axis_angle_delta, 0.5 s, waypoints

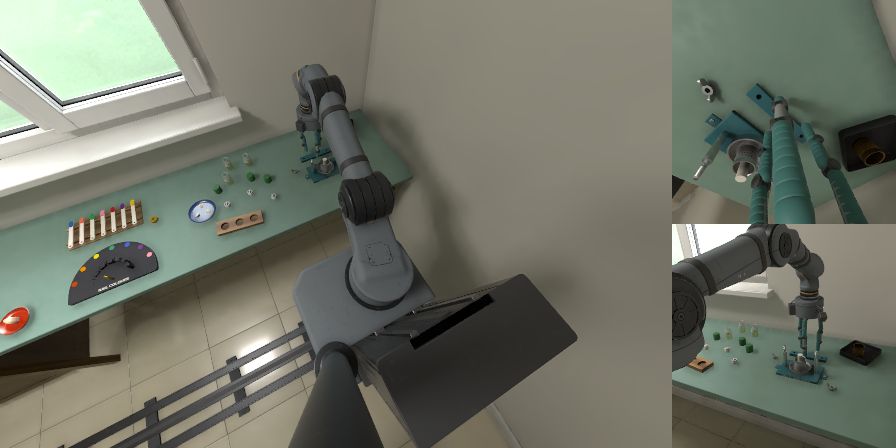R 705 -101 40, -2 0 -100, 100 0 -2, 59. Base. Camera -4 141 800, 39 -19 -90, -44 -90 0

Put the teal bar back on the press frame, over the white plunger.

position: 0.2 -0.2 -2.1; rotation: -0.12 -0.99 -0.04 0.6
base: 0.0 0.0 0.0
